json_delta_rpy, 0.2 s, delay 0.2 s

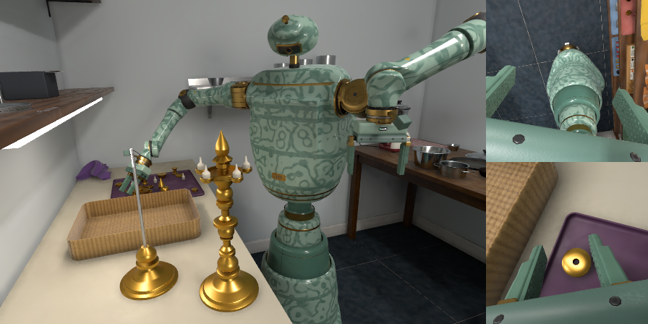R 459 -560 67, 71 3 -71, 3 -100 -1, 48. L 256 364 284, -1 -1 -100, 57 -82 0, 110. Base. Camera 1003 593 523, -71 -64 -28, -66 75 -3

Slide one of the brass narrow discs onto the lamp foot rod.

{"right": {"position": {"x": -0.3, "y": 0.2, "z": -18.0}}}
